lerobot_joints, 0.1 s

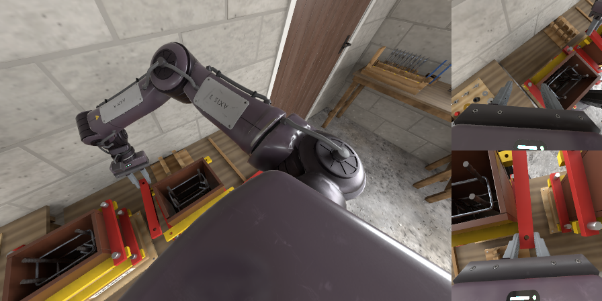R joints 101 5 -131 65 -59 47 -5, 515 -45 258, -33 14 -93, 37 93 0, 30. L joints 110 54 -112 62 -69 35 45, 626 369 415, 25 -43 -87, -87 -50 0, 60. Torso joints 839. Base. Camera 105 -54 809, 38 -46 -80, -77 -64 1
{"right_j1.pos": 101.4, "right_j2.pos": 4.9, "right_j3.pos": -130.9, "right_j4.pos": 65.3, "right_j5.pos": -58.7, "right_j6.pos": 46.9, "right_j7.pos": -5.3, "right_grip.pos": 27, "left_j1.pos": 109.5, "left_j2.pos": 53.8, "left_j3.pos": -112.0, "left_j4.pos": 62.4, "left_j5.pos": -68.6, "left_j6.pos": 35.4, "left_j7.pos": 45.4, "left_grip.pos": 55, "t1.pos": 838.5, "forward.pos": 0.0, "left.pos": 0.0, "turn_left.pos": 0.0}

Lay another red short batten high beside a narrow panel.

{"right_j1.pos": 101.9, "right_j2.pos": 4.1, "right_j3.pos": -131.1, "right_j4.pos": 68.1, "right_j5.pos": -58.3, "right_j6.pos": 46.0, "right_j7.pos": -7.4, "right_grip.pos": 0, "left_j1.pos": 109.5, "left_j2.pos": 53.7, "left_j3.pos": -112.0, "left_j4.pos": 62.4, "left_j5.pos": -68.6, "left_j6.pos": 35.4, "left_j7.pos": 45.4, "left_grip.pos": 55, "t1.pos": 838.5, "forward.pos": 0.0, "left.pos": -0.2, "turn_left.pos": 0.0}
